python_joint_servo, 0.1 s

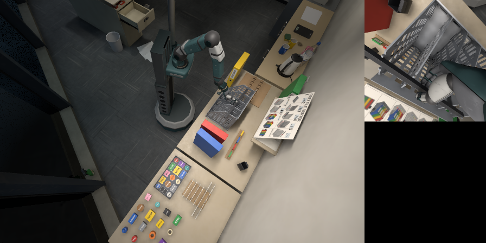R joints 18 36 128 -37 -170, 593 -198 1057, 91 -41 -1, 5 13 -99, 23, tips 15 28 124, 21 66 125, 4 66 125. Torso joints 768. Base. Camera 297 -955 2286, -7 36 -93, 97 26 3
arm.servo_j([0.320, 0.623, 2.236, -0.641, -2.973])
arm.gripper.move(0.023)
arm.move_thumb(0.015, 0.028, 0.124)
arm.move_index(0.021, 0.066, 0.125)
arm.move_middle(0.004, 0.066, 0.125)
torso.move(0.768)
base.move(0.000, 0.000, 0.000)

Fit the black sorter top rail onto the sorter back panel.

arm.gripper.move(0.016)
arm.move_thumb(0.015, 0.032, 0.124)
arm.move_index(0.021, 0.062, 0.125)
arm.move_middle(0.004, 0.061, 0.125)
